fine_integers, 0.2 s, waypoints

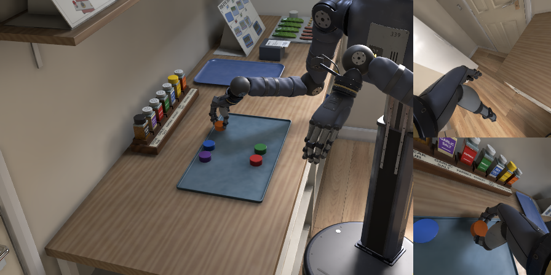R 310 -538 904, 1 0 -100, -9 -100 0, 36, tips 15 23 124, 23 74 125, 5 74 125, -9 40 61, -21 40 55. L 565 84 1205, 0 0 -100, -100 0 0, 96, tips 15 12 123, 21 -106 124, 4 -106 125, -13 -107 122, -28 -104 102. Base. Camera 1422 618 1882, -56 -63 -54, -71 70 -7
30966,-53799,90354,-31379,1406,-118,3601,1527,2297,12419,2324,7402,12537,469,7394,12466,-945,4020,6121,-2054,3960,5524,56530,8426,120504,22220,-22193,-11,9600,1511,1199,12309,2107,-10567,12423,400,-10621,12529,-1251,-10689,12155,-2813,-10439,10221,0,0,0

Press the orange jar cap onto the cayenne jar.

30975,-53804,92240,-31376,1394,-98,2136,1968,6591,10491,2075,4894,11826,506,5110,11578,-950,4026,5878,-2064,3960,5368,56528,8411,120504,22219,-22194,-9,9600,1511,1198,12309,2107,-10567,12423,400,-10621,12529,-1251,-10689,12155,-2813,-10439,10221,0,-8,-1
